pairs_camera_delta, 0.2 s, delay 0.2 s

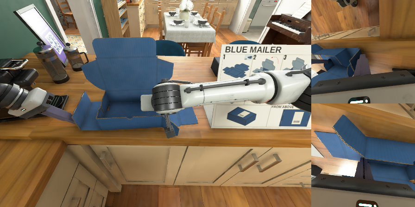R 16 8 541, -4 7 100, -100 4 -4, 2. L -305 65 494, 47 44 76, -88 29 37, 0. Base. Head 0 45. Camera 427, 0 -71 -71

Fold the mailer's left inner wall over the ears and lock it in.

R: position x=+0 y=+8 z=+8 rotation rx=-1.0 ry=-0.4 rz=-0.4 grip=-2 | L: position x=+21 y=-30 z=-10 rotation rx=+5.9 ry=+10.2 rz=-5.5 grip=+30 | base forward=+0 left=+0 turn_left=+0.0
